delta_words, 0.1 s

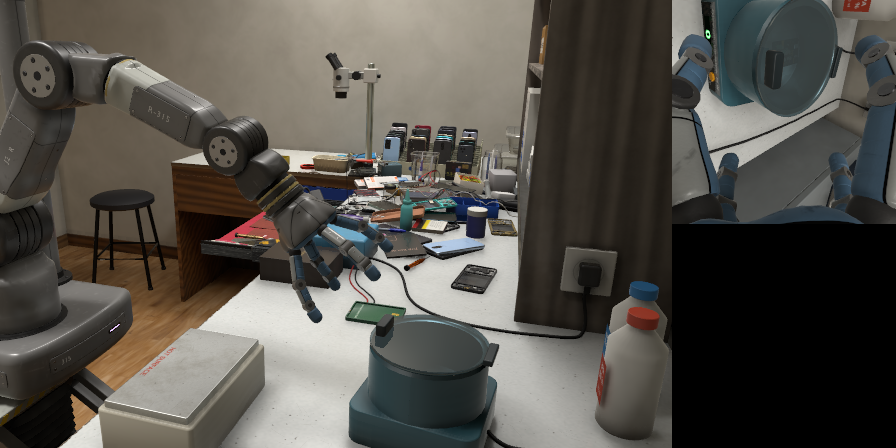R 24 285 693, 66 74 -15, 33 -46 -82, 124, tips 0 -69 124, 69 0 124, 0 68 124, -69 0 124. Camera 487, 0 29 96, 100 -2 0

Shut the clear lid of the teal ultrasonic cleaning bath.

R left 8 up 29 away 3 tipaway 1 cw 1 tipleft 6 open 2t500496500i504500500m500504500r496500500
